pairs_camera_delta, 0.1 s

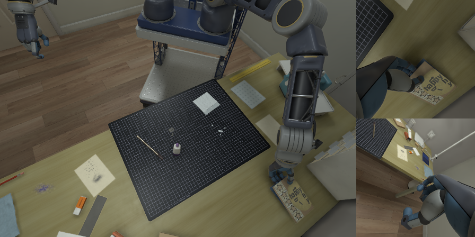R -458 -230 620, -4 48 88, 9 88 -47, 30, tips 13 10 91, 13 68 91, 5 36 62, -8 34 55. L 379 220 615, 46 88 11, 30 -4 -95, 7, tips 17 -41 101, 18 -60 106, 3 -61 105, -11 -63 102. Camera 666, 5 -48 -88

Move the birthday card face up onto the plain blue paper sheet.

R: position x=+0 y=+0 z=+0 grip=+1 thumb thumb_x=+0 thumb_y=+0 thumb_z=+0 index index_x=+0 index_y=+0 index_z=+0 middle middle_x=+0 middle_y=+0 middle_z=+0 ring ring_x=+0 ring_y=+0 ring_z=+0 | L: grip=+5 thumb thumb_x=-1 thumb_y=+3 thumb_z=+1 index index_x=+0 index_y=-1 index_z=+0 middle middle_x=+0 middle_y=-1 middle_z=+0 ring ring_x=+0 ring_y=-1 ring_z=+0
